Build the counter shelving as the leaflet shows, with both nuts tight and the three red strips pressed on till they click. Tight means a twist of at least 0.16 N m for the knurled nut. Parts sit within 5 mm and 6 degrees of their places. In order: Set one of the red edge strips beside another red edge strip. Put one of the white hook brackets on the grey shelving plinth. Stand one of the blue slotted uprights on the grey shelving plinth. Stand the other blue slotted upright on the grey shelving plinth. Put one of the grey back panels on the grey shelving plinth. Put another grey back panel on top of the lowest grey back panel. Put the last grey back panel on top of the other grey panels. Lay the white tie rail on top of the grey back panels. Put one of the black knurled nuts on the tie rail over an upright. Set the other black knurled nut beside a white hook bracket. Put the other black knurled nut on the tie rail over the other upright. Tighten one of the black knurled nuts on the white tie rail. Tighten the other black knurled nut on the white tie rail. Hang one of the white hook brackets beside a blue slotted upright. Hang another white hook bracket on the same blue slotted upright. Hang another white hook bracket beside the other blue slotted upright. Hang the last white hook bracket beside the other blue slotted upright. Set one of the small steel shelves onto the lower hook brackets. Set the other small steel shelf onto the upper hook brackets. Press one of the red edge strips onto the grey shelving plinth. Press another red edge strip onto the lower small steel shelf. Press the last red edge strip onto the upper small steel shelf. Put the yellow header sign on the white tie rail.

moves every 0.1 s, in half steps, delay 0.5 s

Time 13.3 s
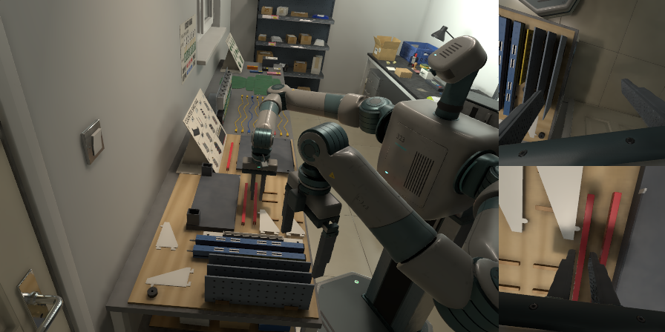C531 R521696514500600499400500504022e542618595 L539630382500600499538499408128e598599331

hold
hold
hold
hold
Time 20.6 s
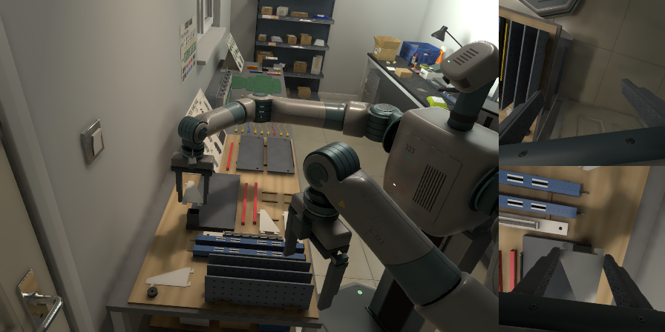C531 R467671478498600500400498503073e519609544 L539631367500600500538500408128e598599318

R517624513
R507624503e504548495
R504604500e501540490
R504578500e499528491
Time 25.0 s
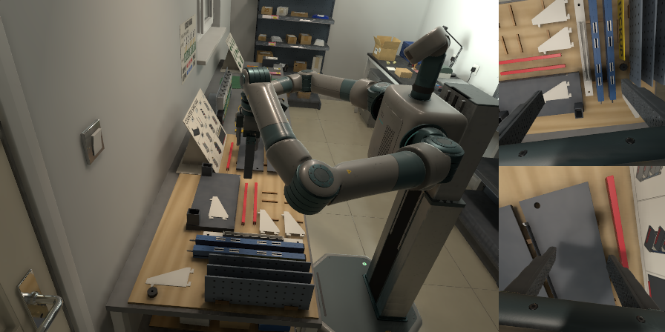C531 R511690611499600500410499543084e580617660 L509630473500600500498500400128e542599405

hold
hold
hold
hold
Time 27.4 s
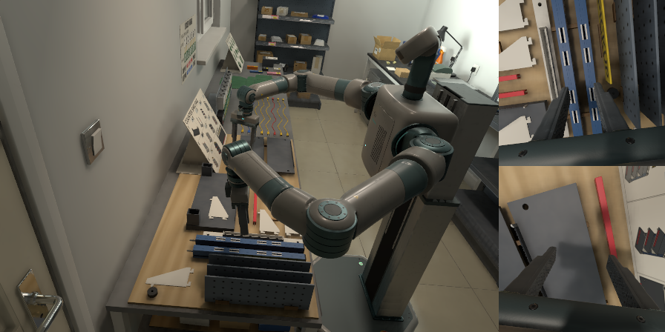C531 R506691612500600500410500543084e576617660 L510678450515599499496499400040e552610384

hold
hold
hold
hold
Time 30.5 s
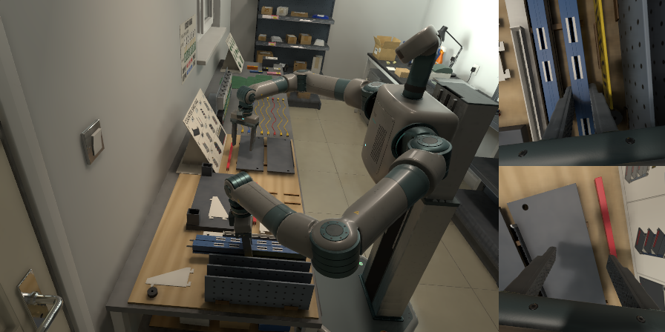C531 R505691612500600500410500543084e576617660 L515696446517598500497500400024e556619381

L486464508500502516500
L471432518501502532500
L455408530502502546500
L449408536501500548500
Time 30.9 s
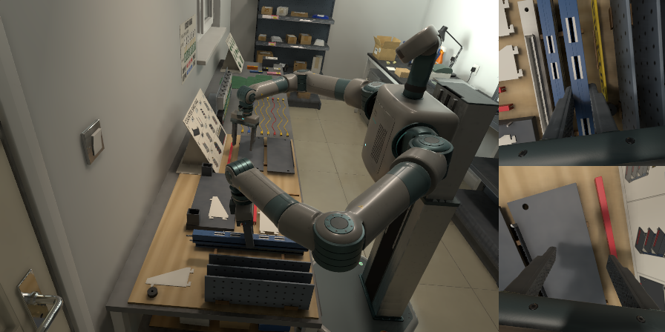C531 R506691612500600500410500543084e576617660 L515687446518598500497500400024e556615380

L442418540502500550500
L439428542502500550500e491474508
L436434546502500550500e487480513
L435436547504500549500e484482517
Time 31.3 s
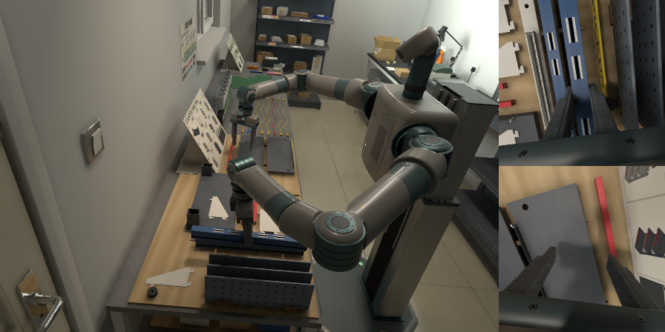C531 R505691612500600500410500543084e576617660 L514685447514599499496500400024e557613379

L434436549504500549500e483488518
L434436549505500551500
L434438549503500552500
L434436549503500552500
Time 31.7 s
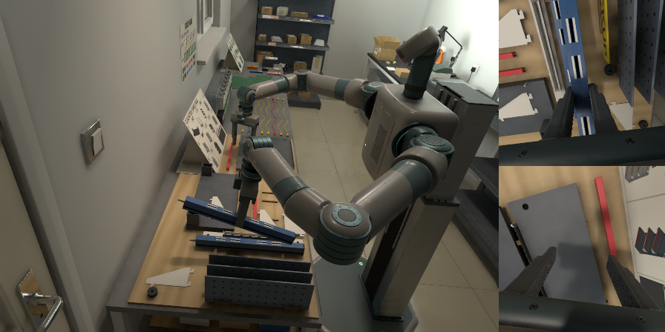C531 R506691612500600500410500543084e576617660 L504669453483599500496499400024e556608379

L436436548502502550500
L437434547502500550500
L437434547502500550500
L439434546503500552500
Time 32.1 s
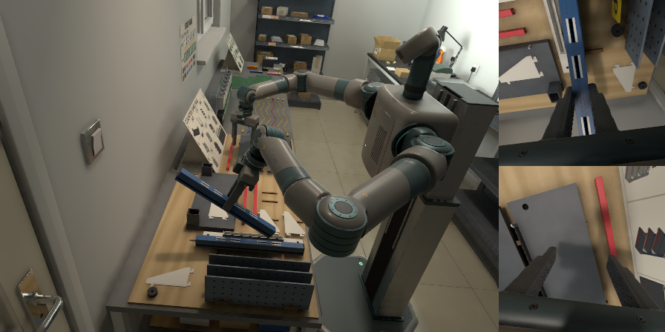C531 R506691612500600500410500543084e576617660 L493660461456590501496500400024e554606381

L439438546502500550500e476520533
L443444544502500550500e477522532
L446456542502500550500e478532537
L451472539502500550500e481546535
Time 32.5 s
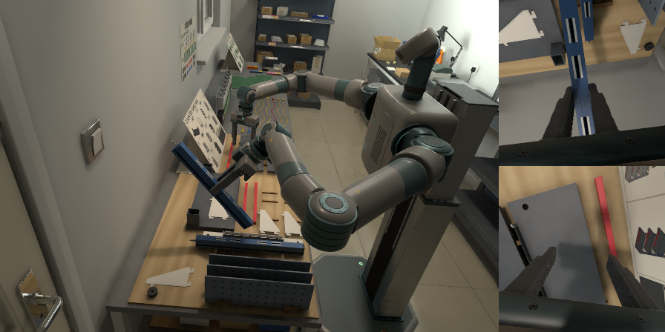C531 R506691612500600500410500543084e576617660 L481650469433574503496500400024e550606386

L456492536503500552500e486564532
L464506529501500548500e491570531
L479512520500502535500e496554521
L491508508
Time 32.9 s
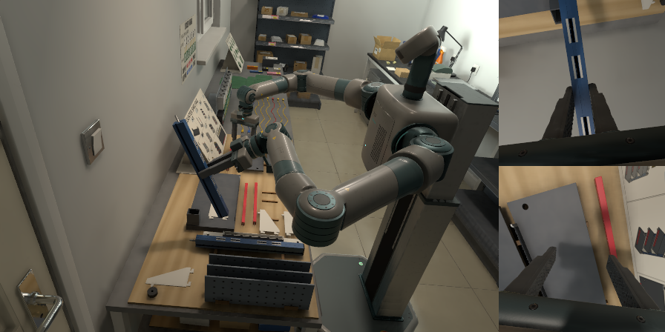C531 R506691612500600500410500543084e576617660 L472641476417555503496500400024e546609391

hold
L502498499501500502500
hold
hold
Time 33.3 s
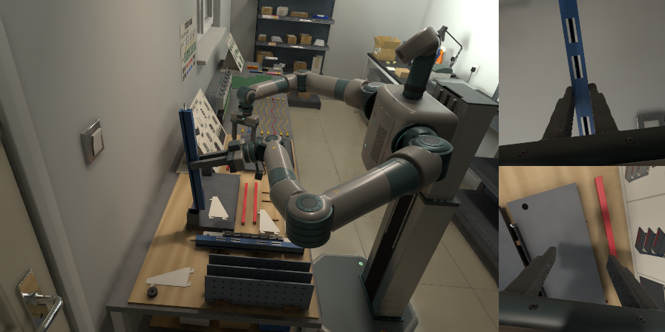C531 R506691612500600500410500543084e576617660 L463637483403526504496501400024e544618397

L505510497
L508522498
L508530498499500503500
L506528499
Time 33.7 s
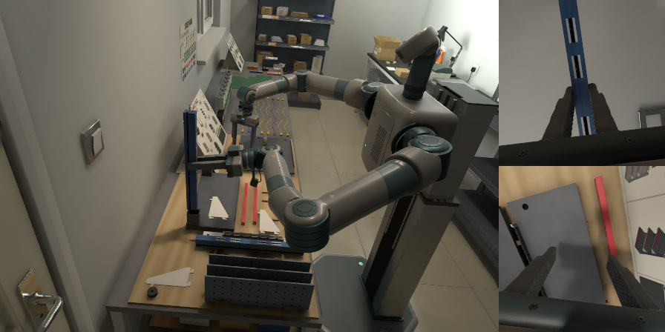C531 R506691612500600500410500543084e576617660 L461639484402518505495500400024e544621398

hold
hold
L502502499
hold
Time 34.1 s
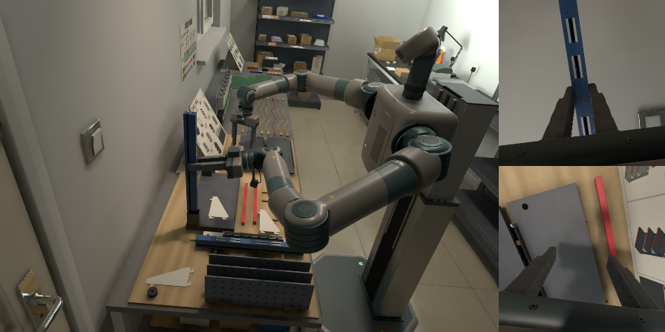C531 R506691612500600500410500543084e576617660 L462640484402518504496500400024e544622398

hold
hold
L502524499e502514503
L502550499e505528504
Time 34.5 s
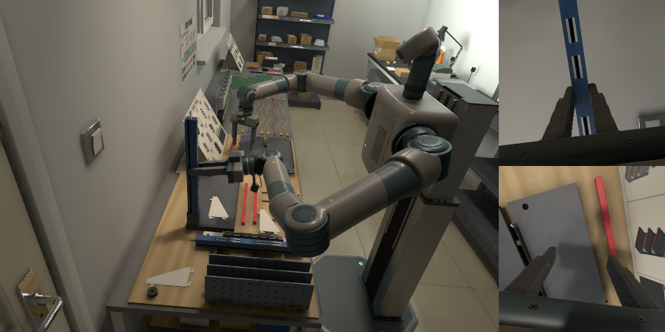C531 R506691612500600500410500543084e576617660 L462644484402518504496500400024e544625398

L502562499e507538508
L501552497e506532506
L502530499
hold
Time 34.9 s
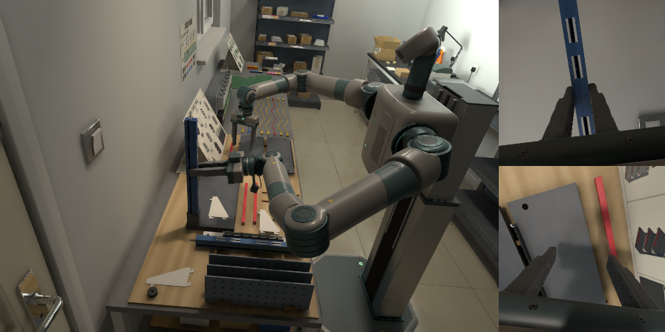C531 R506691612500600500410500543084e576617660 L462645484402518504496500400024e544626398

L502504499
hold
hold
L501502497502500499522
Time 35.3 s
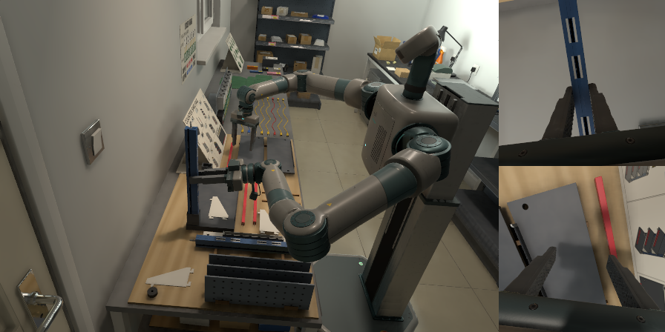C531 R506691612500600500410500543084e576617660 L462653484402518504496500400024e545630399

hold
hold
hold
L521494496
L553488496
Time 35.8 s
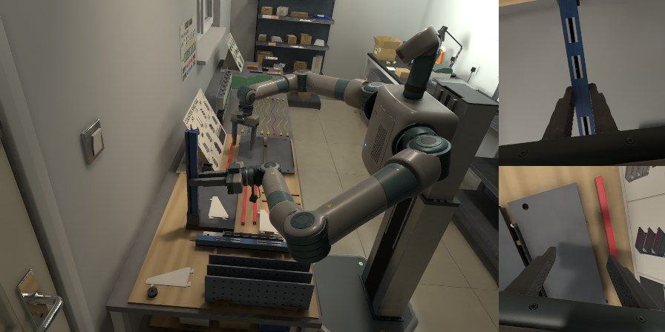C531 R506691612500600500410500543084e576617660 L462655484402517504496500400024e546631399

L584482496e511504487
L602478494e511504487
L587480494e506500491
L557486494
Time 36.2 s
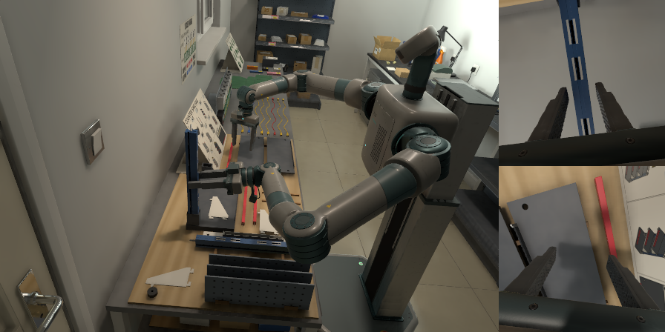C531 R506691612500600500410500543084e576617660 L462655484402517504496501400046e546631399

L526492496
hold
hold
hold
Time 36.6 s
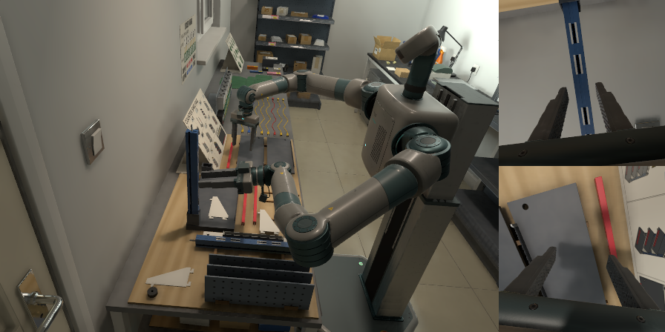C531 R506691612500600500410500543084e576617660 L472653484402518505496501400046e547632397

R529464501499502505500 L506508494498500485497
R555432502498504508500 L512518488497500469495
R578404505497506514500 L516526483497500457500
R584396503497506514500 L522530482499500452500e498456485
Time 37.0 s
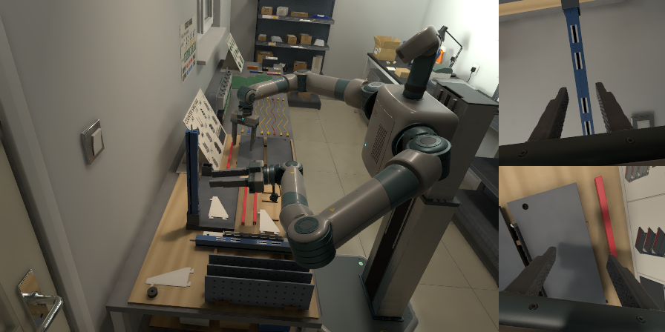C531 R506691612500600500410500543084e576617660 L479652483402518504496501400046e548632396

R586396504496506512500 L523534479498500450500
R584396503496506512500 L523536477498500450500
R585396505496506512500 L524540474497500448500
R586396504496506512500 L528540473499500449500
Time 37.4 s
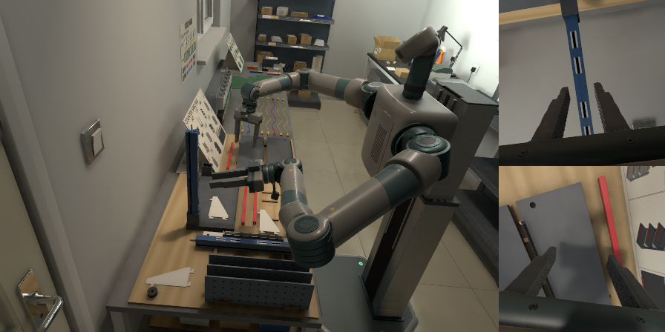C531 R510685613497600499411497545084e579615663 L480654482404527504496500400041e548631395

R586394504496506512500 L530538472499500449500
R584400503496506512500 L530538472499500449500
R562428502 L530538472498500450500e500468493
R535460500498504504500 L530538472498500450500
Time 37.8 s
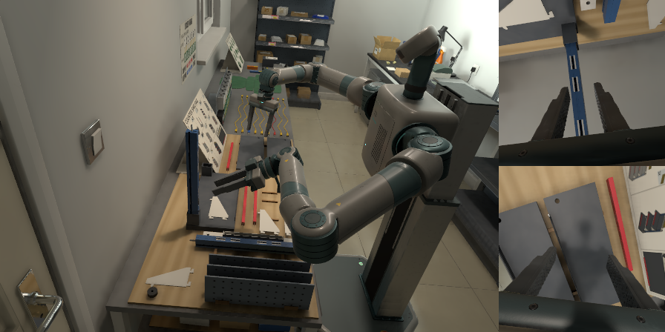C531 R523668613488599497413491548084e593609671 L483659479414552503496500400041e548624393

L530536472498500450500
L532536471497500448500
L533534473497500448500
L535532472498500450500
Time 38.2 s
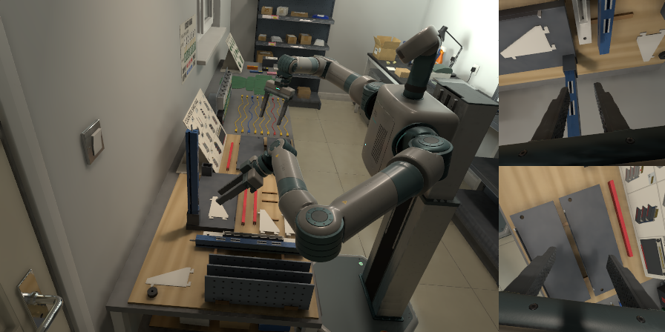C531 R537652614480598496415485551084e606603676 L487666475432574503496500400041e549619390

L536532474498500450500
L535532472498500450500
L533532473498500450500
L533530473498500450500
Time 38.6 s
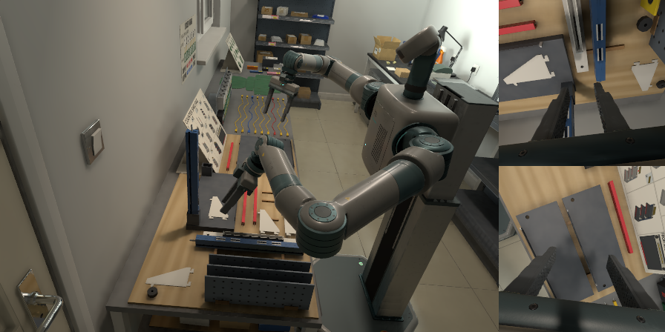C531 R539649614480598495416485552084e611602677 L492673471456590502496500400041e549615389

L533528473498500450500
L533524473498500450500
L532522476498500450500
L530520477498498450500
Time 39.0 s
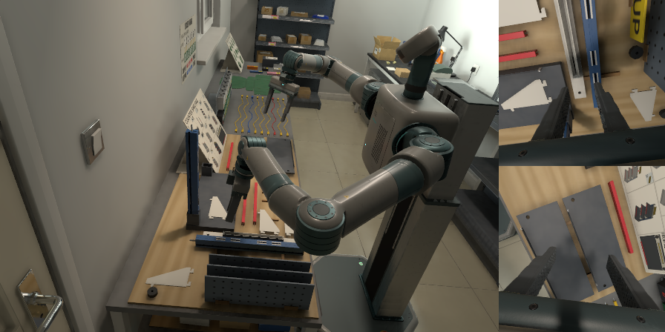C531 R539649614480598495416485552084e611602677 L497677467479598500496500400041e548615390

L530516480498500450500e476512542
L526514482497500453500e472502547
L519506489498500466500e480496536
L510502494
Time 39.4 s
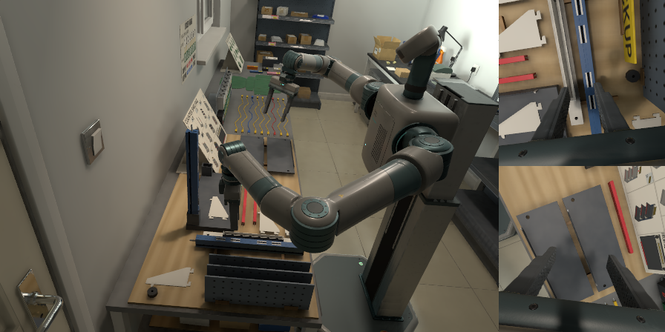C531 R539649614480598495416485552084e610602677 L502682463507600499496500400041e546616393

L505498497
hold
hold
hold
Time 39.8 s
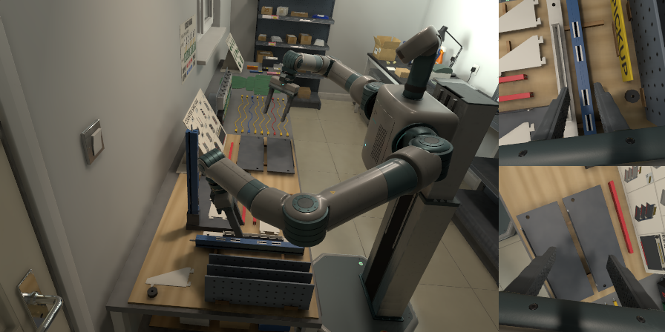C531 R539649614480598495416485552084e610602677 L506686460535594499496500400041e542618399

R502498499
L503504498500500500492
L515526498
L526554496500500500497
L536576497
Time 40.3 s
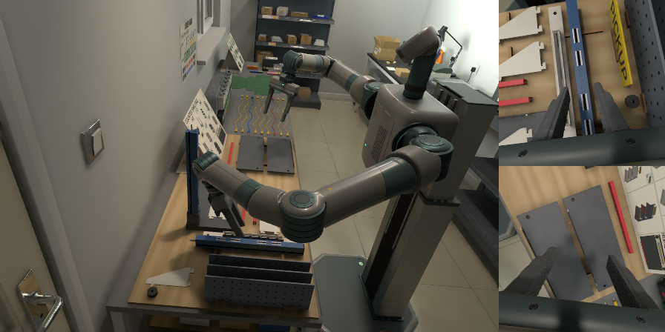C531 R539649614480598495416485552084e611602677 L507686459542591498496500400041e541618402

L537580496501500502500
L534568498
L527552495
L518532499
